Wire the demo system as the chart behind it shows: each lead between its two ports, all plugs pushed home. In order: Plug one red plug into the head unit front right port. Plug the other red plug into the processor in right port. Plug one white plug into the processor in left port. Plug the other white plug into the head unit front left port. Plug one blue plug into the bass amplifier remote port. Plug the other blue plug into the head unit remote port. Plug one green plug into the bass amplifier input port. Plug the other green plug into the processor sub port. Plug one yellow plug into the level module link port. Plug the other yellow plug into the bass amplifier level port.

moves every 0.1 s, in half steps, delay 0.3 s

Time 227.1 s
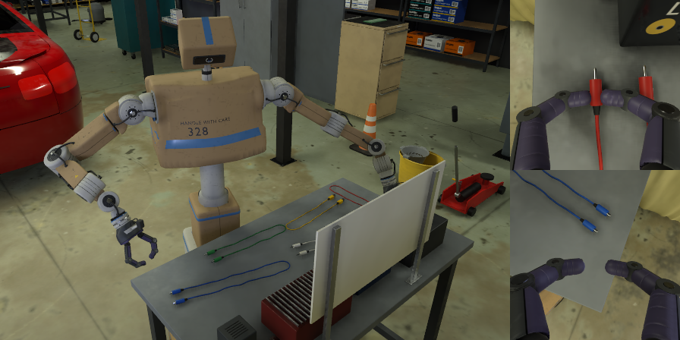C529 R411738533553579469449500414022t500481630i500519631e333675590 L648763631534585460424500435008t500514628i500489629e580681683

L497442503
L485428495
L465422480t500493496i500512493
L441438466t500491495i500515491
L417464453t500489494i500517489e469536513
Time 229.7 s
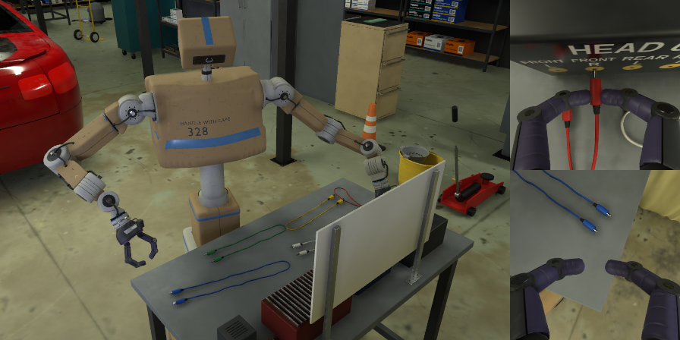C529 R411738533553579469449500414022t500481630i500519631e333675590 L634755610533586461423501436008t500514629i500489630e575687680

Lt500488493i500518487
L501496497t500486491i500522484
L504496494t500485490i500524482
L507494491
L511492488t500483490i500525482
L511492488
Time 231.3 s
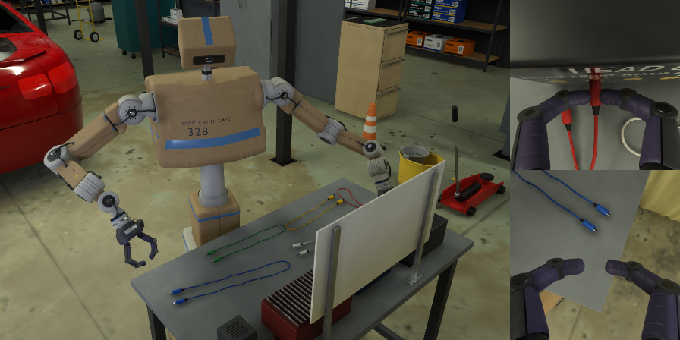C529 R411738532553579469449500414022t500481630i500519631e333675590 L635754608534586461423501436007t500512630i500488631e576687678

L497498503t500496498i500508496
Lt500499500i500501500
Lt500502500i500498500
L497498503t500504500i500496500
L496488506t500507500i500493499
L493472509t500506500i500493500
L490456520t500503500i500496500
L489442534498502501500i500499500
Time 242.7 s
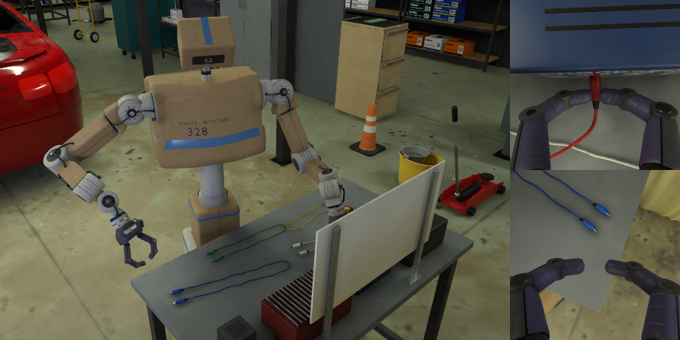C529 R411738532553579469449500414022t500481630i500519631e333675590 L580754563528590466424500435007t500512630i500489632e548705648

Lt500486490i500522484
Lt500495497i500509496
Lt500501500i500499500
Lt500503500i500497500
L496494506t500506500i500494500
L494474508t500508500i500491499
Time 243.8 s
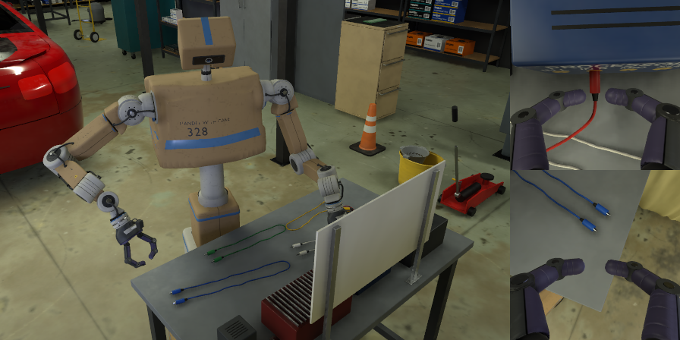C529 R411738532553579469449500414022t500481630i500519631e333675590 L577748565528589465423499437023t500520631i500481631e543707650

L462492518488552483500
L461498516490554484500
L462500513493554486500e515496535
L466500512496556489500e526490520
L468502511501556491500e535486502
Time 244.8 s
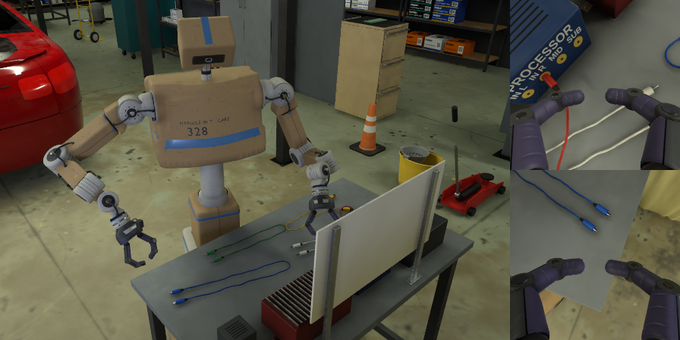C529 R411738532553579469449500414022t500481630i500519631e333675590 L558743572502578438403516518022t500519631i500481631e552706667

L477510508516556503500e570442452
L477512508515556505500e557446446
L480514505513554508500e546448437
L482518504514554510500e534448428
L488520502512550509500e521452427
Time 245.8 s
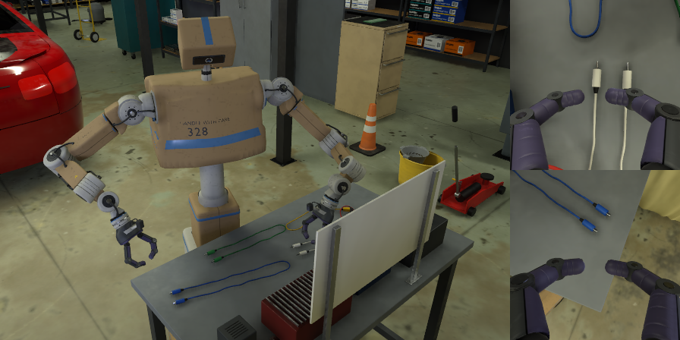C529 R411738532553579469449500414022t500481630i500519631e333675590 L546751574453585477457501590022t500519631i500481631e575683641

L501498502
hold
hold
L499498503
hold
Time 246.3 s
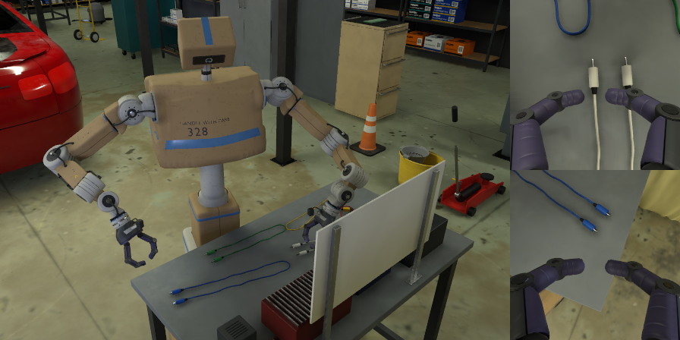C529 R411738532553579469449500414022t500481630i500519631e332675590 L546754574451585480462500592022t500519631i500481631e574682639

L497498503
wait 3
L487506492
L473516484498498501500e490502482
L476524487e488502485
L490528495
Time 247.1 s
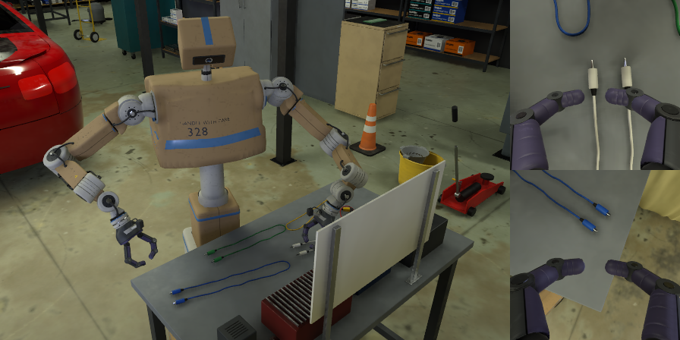C529 R411738533553579469449500414022t500481630i500519631e333675590 L545755574451585480461500592022t500519631i500481631e574682638

L499522496499498498500
L504512494
L504508494
L502510495
hold
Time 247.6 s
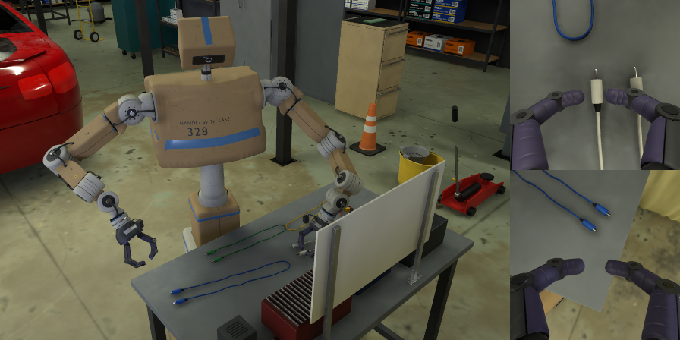C529 R411738532553579469449500414022t500481630i500519631e333675590 L541761571451585479460500592022t500519631i500481631e571683635

hold
hold
hold
Lt500494500i500505500
hold
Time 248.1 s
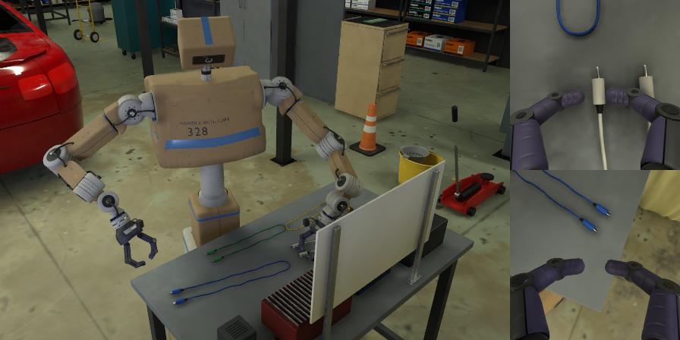C529 R411738532553579469449500414022t500481630i500519631e333675590 L542763570452585479460500592022t500519630i500481631e570683634

Li500505500
Lt500497500i500505500
Lt500497500i500505500
Lt500499498i500505497
Lt500493494i500514491
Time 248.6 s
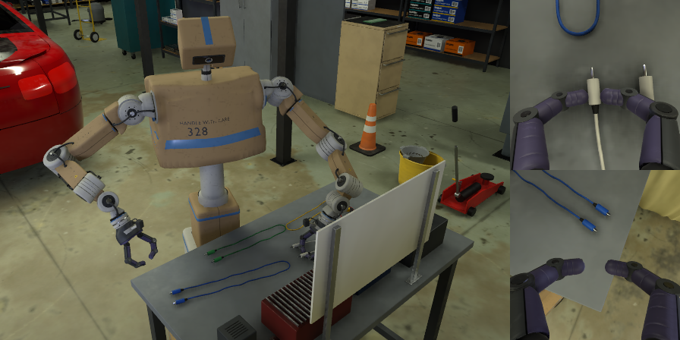C529 R411738532553579469449500414022t500481630i500519631e333675590 L542763570452585479460500592011t500514630i500486631e570683634

L499500503t500487490i500522484
L499496503t500491494i500516490
L499482503t500493497i500512494
L501466502501498502500
L501460504499488503500
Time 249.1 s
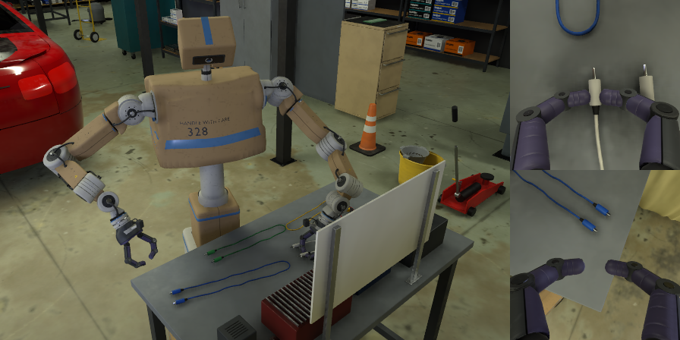C529 R411738532553579469449500414022t500481630i500519631e333675590 L542763570452585479460500592008t500513629i500488630e570683634

L499462504499476504500
L502462506500464506500t500492495i500513492
L504462505501454510500t500493496i500512493
L509464507501448510500t500492495i500515491
L516466509503446509500t500490494i500517489
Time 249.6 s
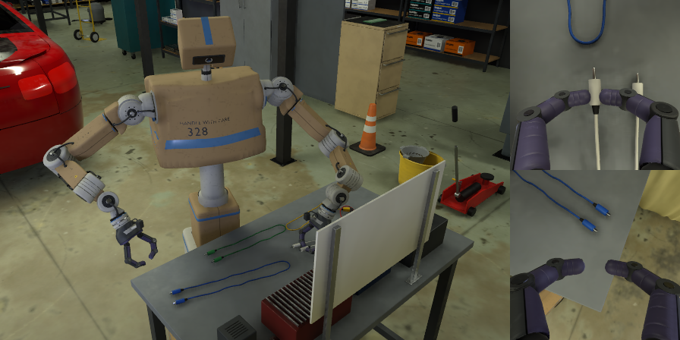C529 R411738533553579469449500414022t500481630i500519631e333675590 L542754570454584472446499584008t500512629i500488630e574684642

L522468509501444510500t500493496i500512493
L527474510501444510500
L530480513501444510500
L532484512501446510500
L534488513501444508500
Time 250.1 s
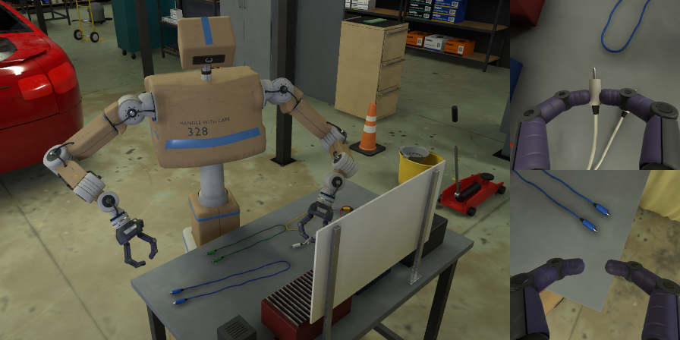C529 R411738533553579469449500414022t500481630i500519631e333675590 L547747571465581453414491550008t500513629i500488630e577686657

L536490513501444508500e503500537
L539492514503444509500e501500532
L540492511501446510500t500492495i500515491e473530525
L544494510501444508500t500490494i500517489e428570517
L548500515503444508500t500488493i500520487e399588504
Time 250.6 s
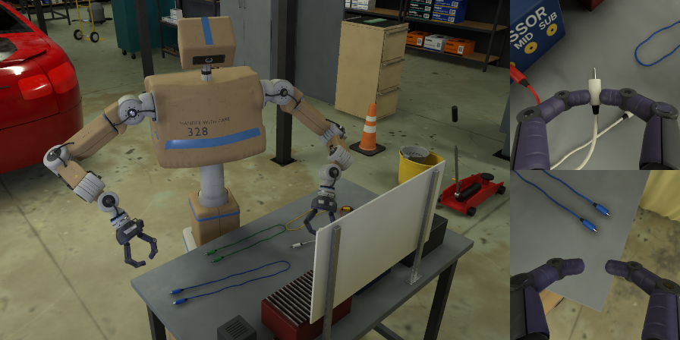C529 R411738533553579469449500414022t500481630i500519631e333675590 L557744574484580442402483503008t500513629i500488630e577687668

L557506518503444508500t500487492i500522485e397576492
L564512518503446508500t500485490i500524482e414556484
L569524514505452507500i500525481e430540482
L565538509504458505500t500483489i500526481e441530483
L545546501503472503500e451524488
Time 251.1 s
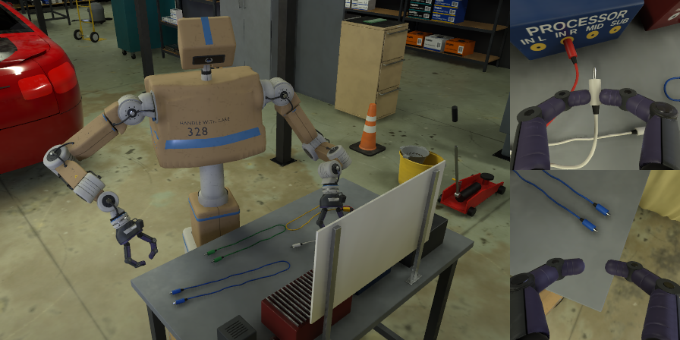C529 R411738533553579469449500414022t500481630i500519631e333675590 L571744577506581441413475457007t500512629i500488630e557703670

L523546498502486499500e461518493
L508528497499494498500e475510496
hold
Lt500485490i500525482
Lt500489493i500520487
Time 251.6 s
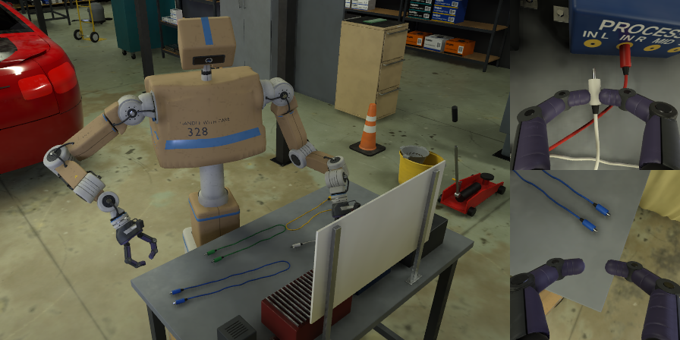C529 R411738532553579469449500414022t500481630i500519631e333675590 L582755577516582446426473438007t500512630i500488631e546708667

Lt500492495i500515491
Lt500493496i500514492
L504498494500502500500
L515496482503502501500e500498464
L521494476e501498455
L516496479
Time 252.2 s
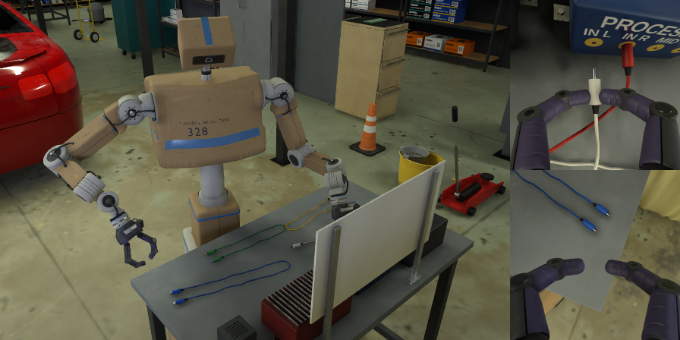C529 R411738532553579469449500414022t500481630i500519631e333675590 L581755577516582445426474438007t500512630i500488631e546708667

L512498487
L510496492
L508496493
L506498494
L505498496
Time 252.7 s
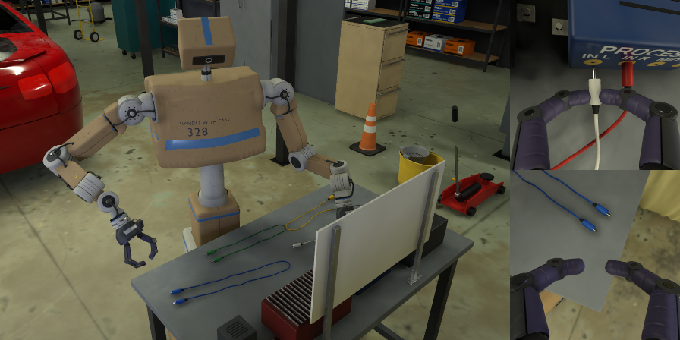C529 R411738532553579469449500414022t500481630i500519631e333675590 L585755572516583446425474439007t500512630i500488631e547708660

hold
Lt500491495i500516490
Lt500489493i500519487
Lt500487492i500521485
L503496497t500485490i500524482
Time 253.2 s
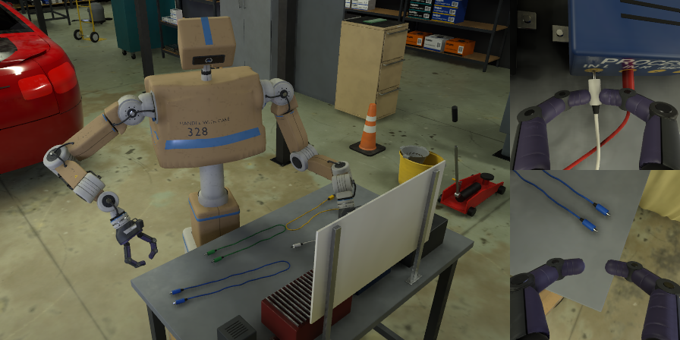C529 R411738533553579469449500414022t500481630i500519631e333675590 L587755571516583446425474439007t500512630i500488631e548707659

L506496494t500484489i500526480
L509494490
L511494488i500527479
L511492488
L512492485
L514492485
hold
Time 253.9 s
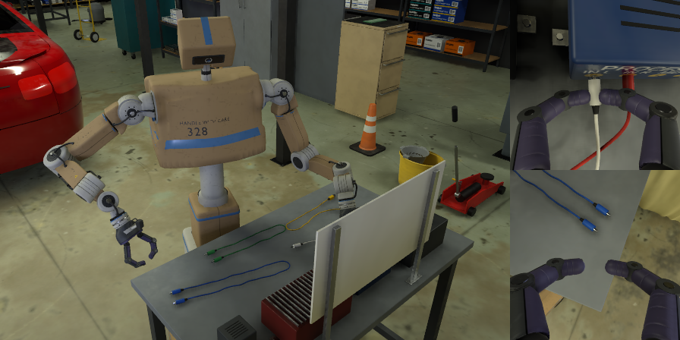C529 R411738533553579469449500414022t500481630i500519631e333675590 L588755569515583447425474439007t500512630i500488631e549707657

L504496494
L497498503
L494498506
hold
L494498506500502500500
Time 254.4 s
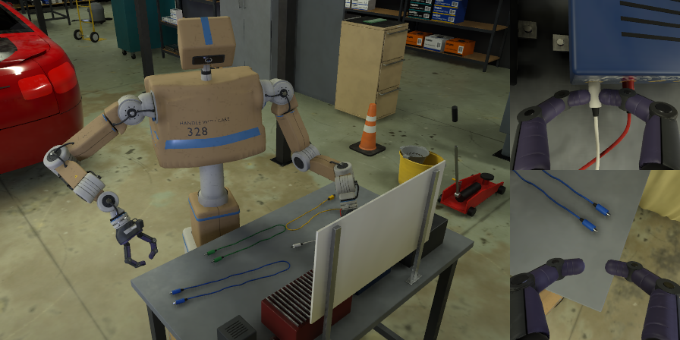C529 R411738532553579469449500414022t500481630i500519631e333675589 L589754568516583446426474438007t500512630i500488631e550706656

hold
hold
L495498504t500491495i500515491
Lt500500499i500501500
Lt500502500i500498500
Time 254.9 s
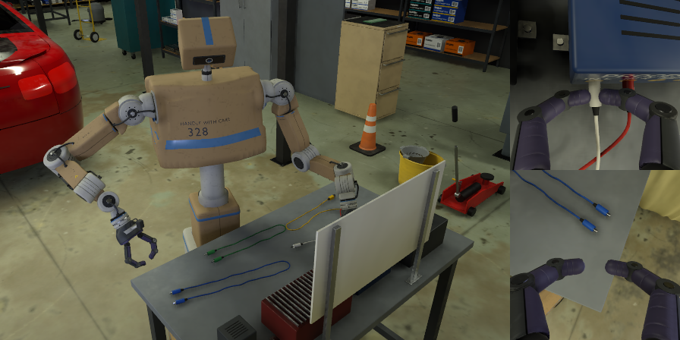C529 R411738532553579469449500414022t500481630i500519631e333675590 L588754569516583446425474439007t500512630i500488631e549707657

L496494506t500505500i500496500
L494476513t500507500i500493499
L490454514498502501500i500493499e483504487
L469446496494512494500t500503500i500496500e467508484
L446448475487522488500i500499500e468510492
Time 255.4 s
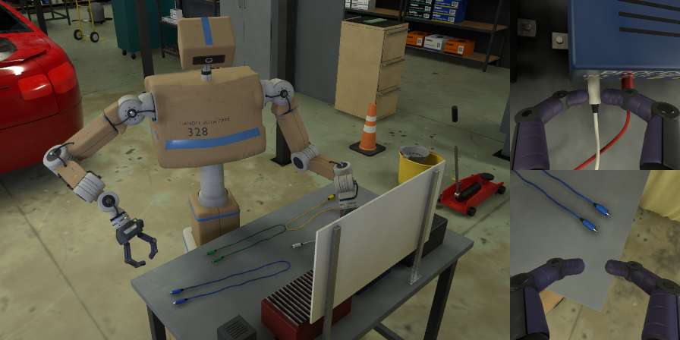C529 R411738533553579469449500414022t500481630i500519631e333675590 L588753570515583446425474439016t500517630i500484631e549707657

L433466456485532482500i500501500
L430484446484540480500
L432496446484546478500
L435500455486548479500e516496509
L436502474489550481500e523494511
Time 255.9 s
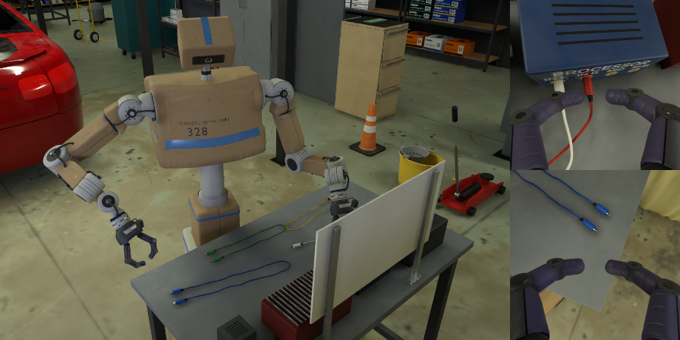C529 R411738533553579469449500414022t500481630i500519631e333675590 L574743562512575435411479459022t500520630i500481631e542709656

L435502496493550481500e521494512
L443500520497552484500
L453500540499554485500
L464500553502554487500
L471500557504554488500
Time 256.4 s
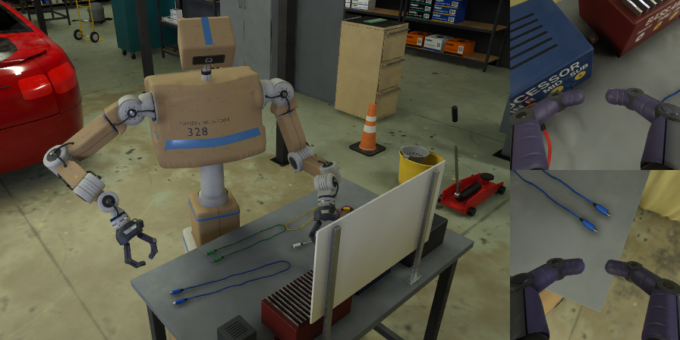C529 R411738532553579469449500414022t500481630i500519631e333675590 L557743556494570428400494502022t500520630i500481631e547708659

L478500557507556491500e568466507
L480500558508556493500e583452507
L485502559509556495500e584446502
L484504561509556497500e575444495
L483508559508556497500e563446486
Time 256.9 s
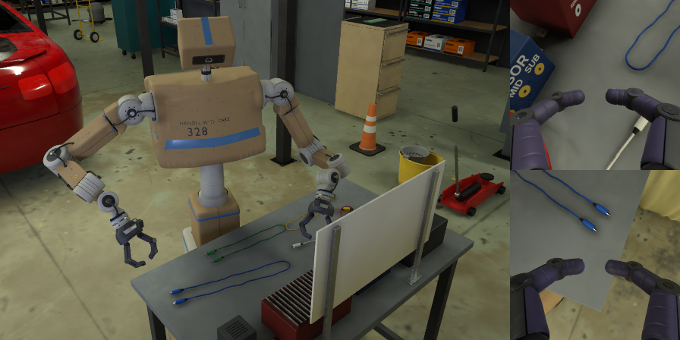C529 R411738532553579469449500414022t500481630i500519631e333675590 L549744570470574439412503547022t500520630i500481631e560701664

L483514553508554499500e552448479
L484524546506552500500e539456467
L487532534504546501500e526466461
L490536519504532501500e514478461
L494534508502520499500e506486464
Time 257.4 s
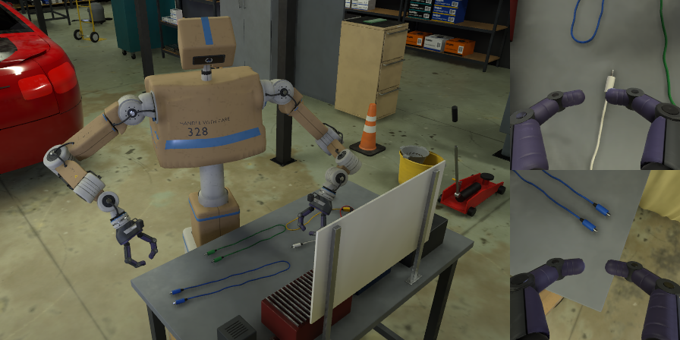C529 R411738533553579469449500414022t500481630i500519631e333675590 L543748584449578464444501583022t500520630i500481631e575689661

L497520503e501494478
hold
L499498503500500500500
hold
L497498499
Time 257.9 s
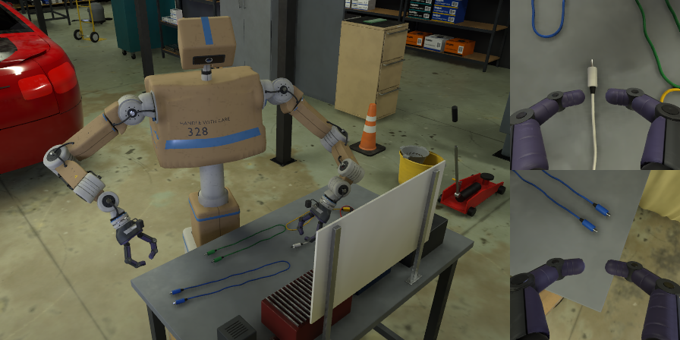C529 R411738533553579469449500414022t500481630i500519631e333675590 L542755587444579474458500591022t500520630i500481631e577686655

L487506492
L474514486500502500500
L474524486
L481528490
L490528497
L496520499
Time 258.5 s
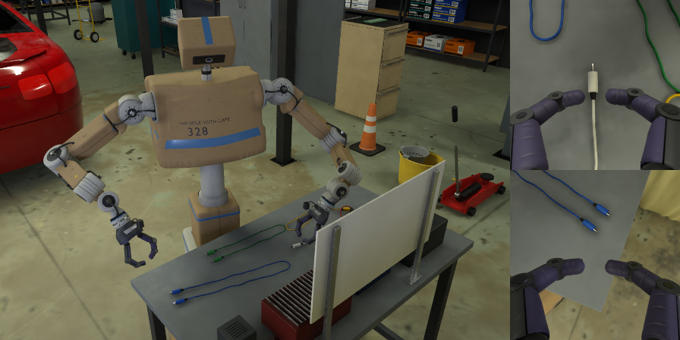C529 R411738533553579469449500414022t500481630i500519631e333675590 L538757584443578475459500591022t500520630i500481631e574688652

L499510503
L499502503
hold
hold
Lt500495500i500505500
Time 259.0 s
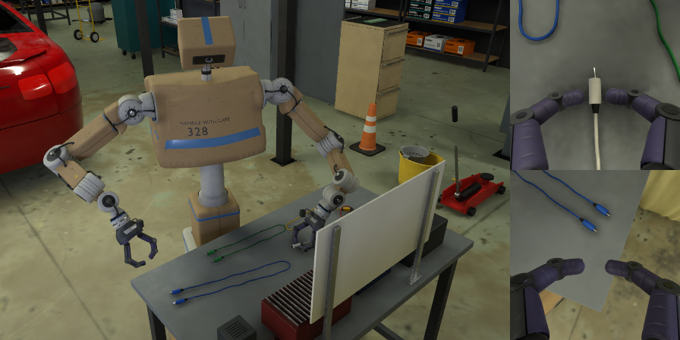C529 R411738533553579469449500414022t500481630i500519631e333675590 L536763583443578475459500591022t500520630i500481630e572689650

hold
Li500505500
Lt500497500i500505500
Li500505500
Lt500502500i500500501
Lt500496497i500509495
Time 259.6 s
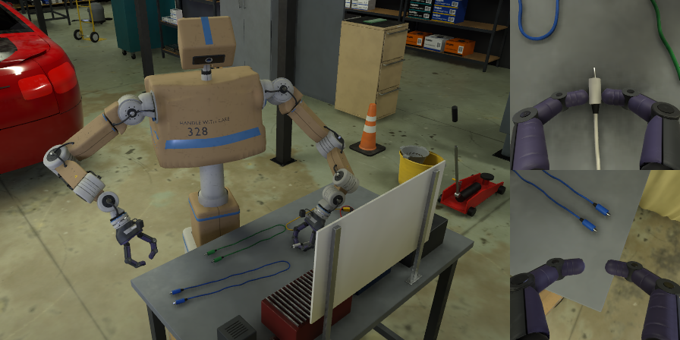C529 R411738532553579469449500414022t500481630i500519631e333675590 L536763583444579475459500591012t500515630i500486630e572689650

Lt500489493i500518488
Lt500484489i500524482
Lt500488493i500518488
L499488503t500490495i500515491
L499472503t500493497i500511494
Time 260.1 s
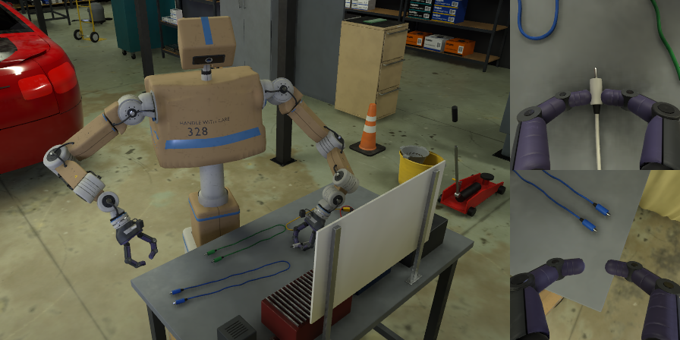C529 R411738532553579469449500414022t500481630i500519631e333675590 L536763583444579475459500591008t500514629i500489629e572689650

L503454503500496500500
L508438504501488502500i500512494
L524432515501476504500t500492496i500513493
L552436526502466506500t500490495i500516491
L577448538501460508500t500488493i500518488
L594464543501454508500t500487492i500520486
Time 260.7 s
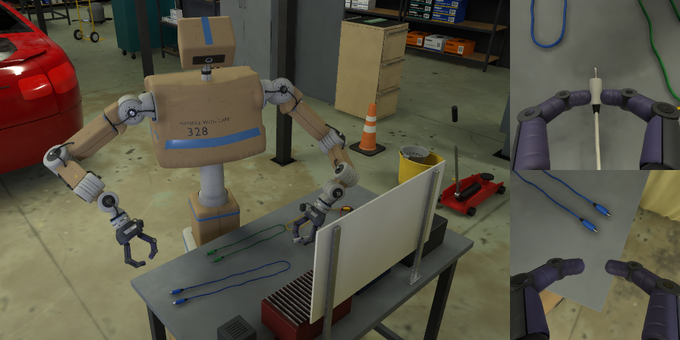C529 R411738532553579469449500414022t500481630i500519631e333675590 L537753583445579472454499589008t500514629i500489630e576687657

L598480544501452508500t500485490i500523483
L599490545501450508500t500484489i500525481
L595494545501450508500
L592496544501448508500t500486491i500523484
L591496542501450508500t500484489i500525481
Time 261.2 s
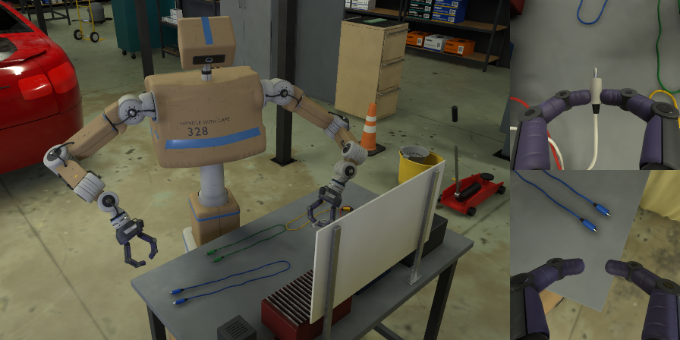C529 R411738533553579469449500414022t500481630i500519631e333675590 L559744593455576454424494565007t500513629i500489630e583677679

L591498542501448508500
L589498541500448506500
L589498542502448506500
L591498542503448508500
L591498540503448508500
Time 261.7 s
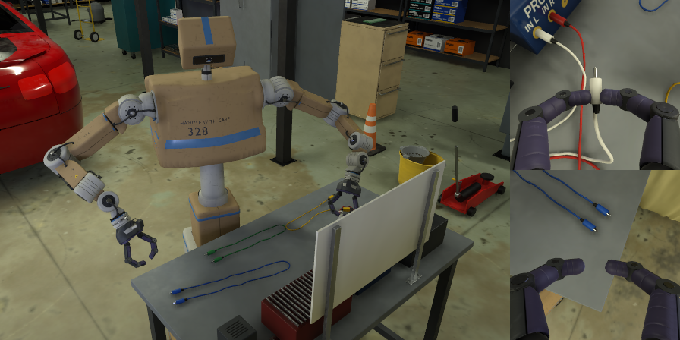C529 R411738533553579469449500414022t500481630i500519631e333675590 L584743603474574438404487525007t500513629i500489630e581672695

L591498542503448508500
L593498541502450506500
L598502542502450506500
L600504541502450506500
L594514537502454506500
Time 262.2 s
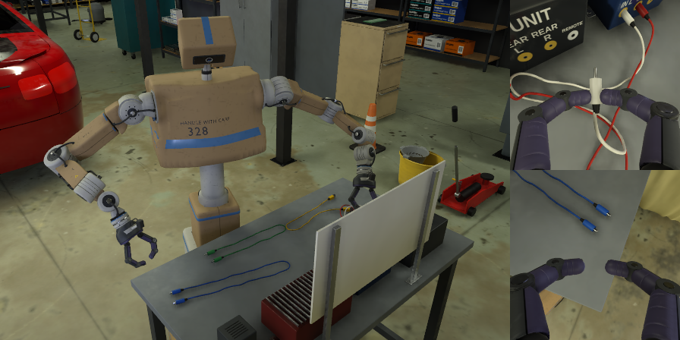C529 R411738533553579469449500414022t500481630i500519631e333675590 L608743613498574433404480480007t500513629i500489630e577673701

L587528529502460506500
L565538517501468504500
L539544503503478501500
L513536495502490499500
hold
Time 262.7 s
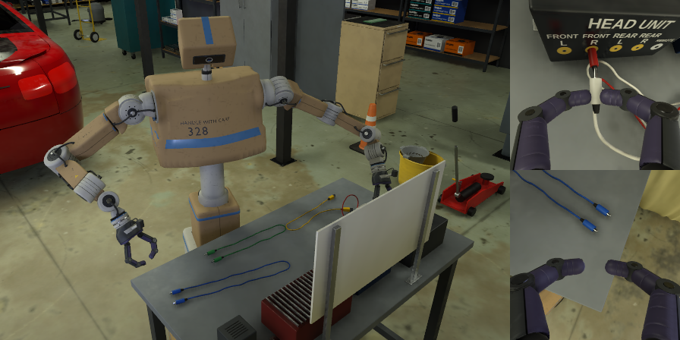C529 R411738533553579469449500414022t500481630i500519631e333675590 L633748622519576438421474444007t500513629i500489630e578676695

Lt500485490i500523483
Lt500489493i500518488
Lt500493495i500513492
Lt500493496i500512493
hold
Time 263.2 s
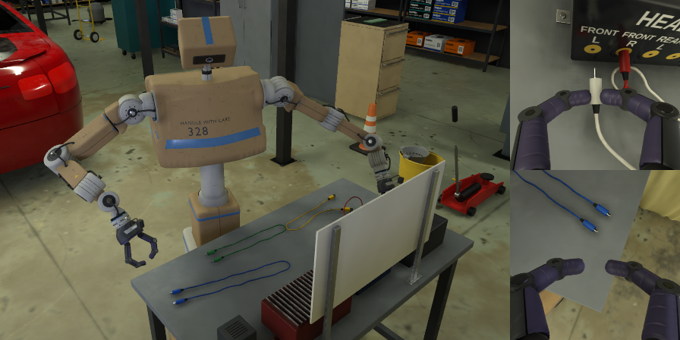C529 R411738533553579469449500414022t500481630i500519631e333675590 L637754622523576440425475439007t500513629i500489630e578678692

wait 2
L507500491506500504500
L515502484510498509500
L521498482508498506500t500492496i500513492
L514496486i500512493
L509496490t500493496
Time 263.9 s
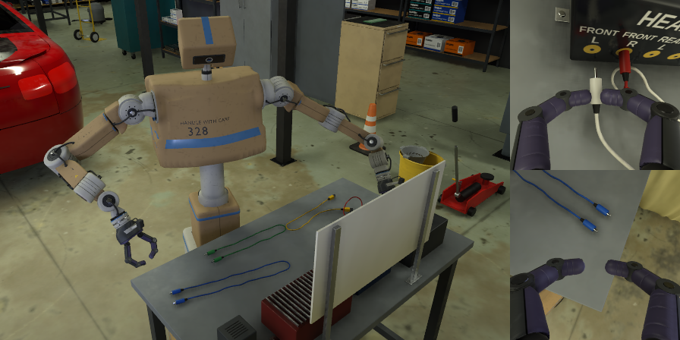C529 R411738533553579469449500414022t500481630i500519631e333675590 L638755620521579442426474438008t500513629i500489630e580677687

L506496492500500500500
L504496492
L504496494
hold
Lt500492496i500513492
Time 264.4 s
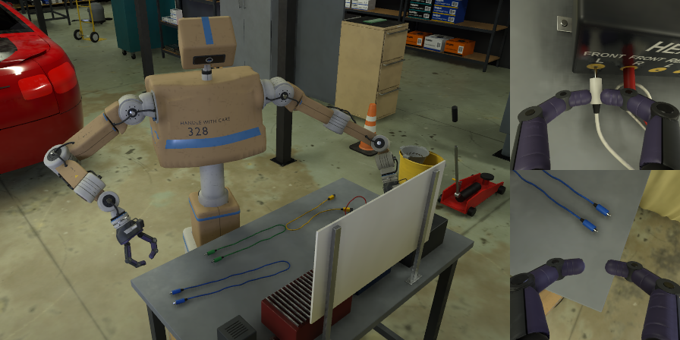C529 R411738533553579469449500414022t500481630i500519631e333675590 L641755617521580444427475437008t500514630i500489630e583677681

Lt500490494i500516490
L499496498t500488493i500518488
Lt500487492i500520486
Lt500485491i500522484
Lt500484489i500524481
L503496497
L506494492
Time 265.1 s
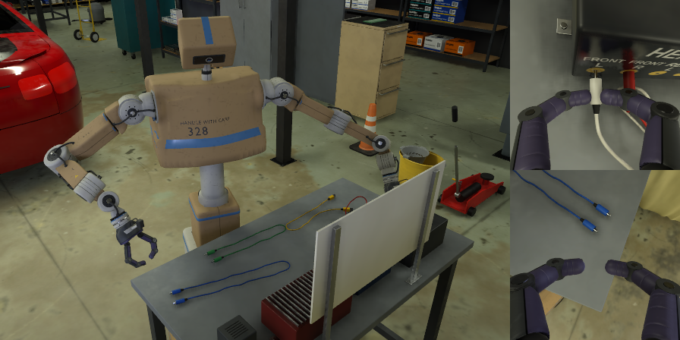C529 R411738533553579469449500414022t500481630i500519631e333675590 L642755616521580444427475437007t500513629i500489630e583677680

L509492488
L509494488
L511492488
L512492485
hold
L509492488
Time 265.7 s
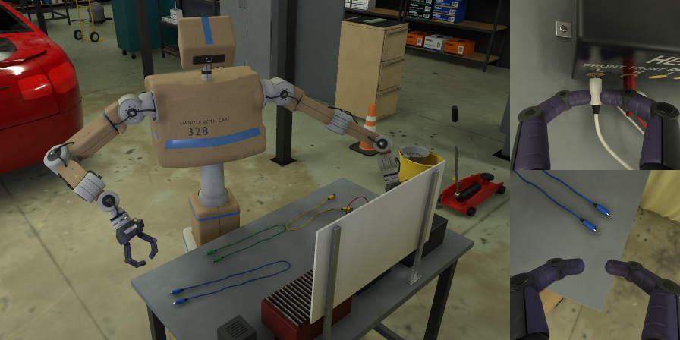C529 R411738533553579469449500414022t500481630i500519631e333675589 L643755615520581444427475437007t500513629i500489630e584676676

L501494497
L494496506
hold
L494496506t500486490i500523483
Lt500485490i500524482
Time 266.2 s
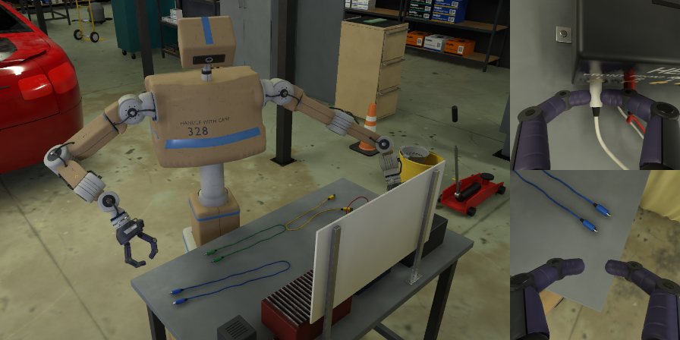C529 R411738532553579469449500414022t500481630i500519631e333675590 L644755614521580444427475437007t500513629i500489630e584676676

Lt500484489i500525481
Lt500488492i500520486
Lt500496497i500508496
Lt500501500i500499500
Lt500503500i500497500
L494492506t500505500i500495500
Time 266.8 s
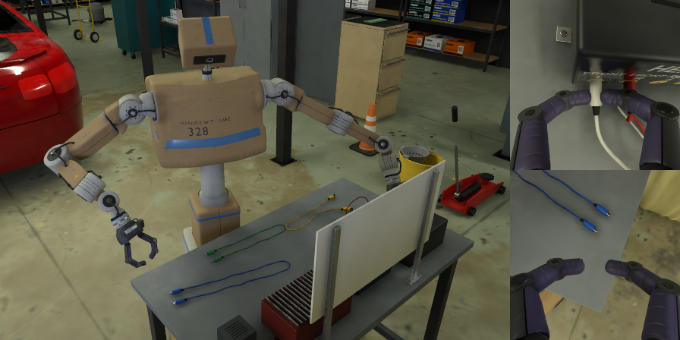C529 R411738533553579469449500414022t500481630i500519631e333675590 L643755614521580444427475437007t500513630i500489630e584676677

L492474513t500506500i500492500
L482454515500502500500t500504500i500494500
L449444501499512498500t500501500i500497500e485498560
L415448481499522498500e471522551
L392462464501530496500e465536534
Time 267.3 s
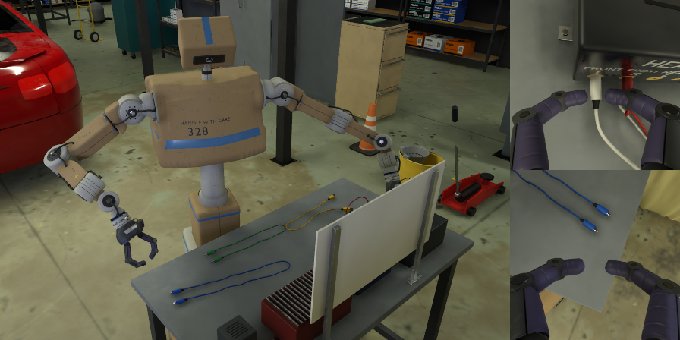C529 R411738533553579469449500414022t500481630i500519631e333675590 L642750616521580444426475437021t500520630i500482631e583675682

L385476452500534494500
L382488444500538494500
L382494442500540494500
L384494442500544494500
L384496442498544494500
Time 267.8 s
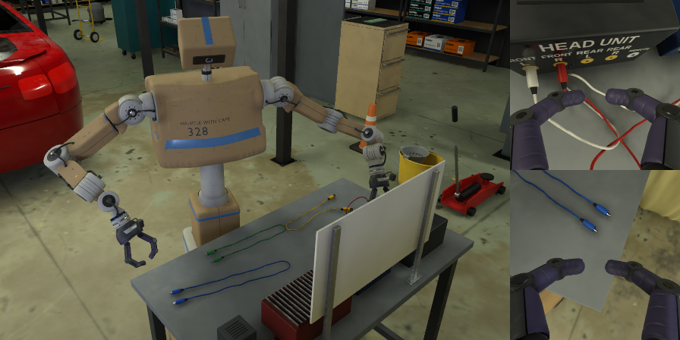C529 R411738533553579469449500414022t500481630i500519631e333675590 L616742607510580441412480457022t500520630i500481631e576681691

L386496443498544494500
L386496443500546494500
L389494444500546494500
L388494442500546494500
L391496443500544494500e504510433
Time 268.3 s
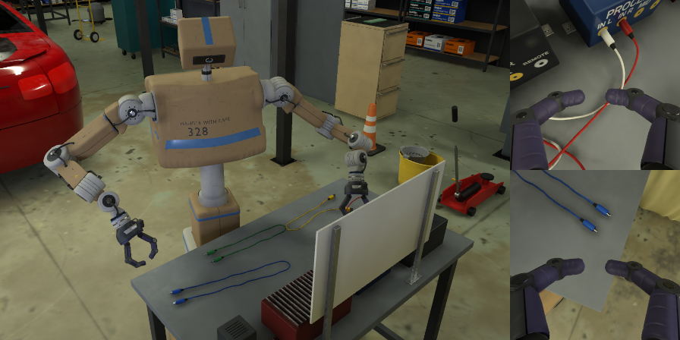C529 R411738533553579469449500414022t500481630i500519631e333675590 L587742592493580441401486493022t500520630i500481631e575686685

L388496442500544494500
L391494445500544494500
L386494443500544494500e490510406
L384494442502542493500e488502400
L386494441502542493500e486492395
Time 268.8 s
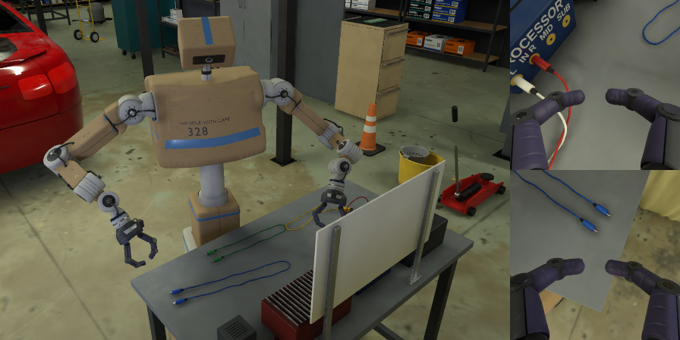C529 R411738533553579469449500414022t500481630i500519631e333675590 L558741577476581447405493531022t500520630i500481631e574690667

L386494443500540494500e473492395
L386494443500538494500e462490393
L394494446501532496500e452492400
L405494453501528496500e448490412
L423496464499518498500e452492432
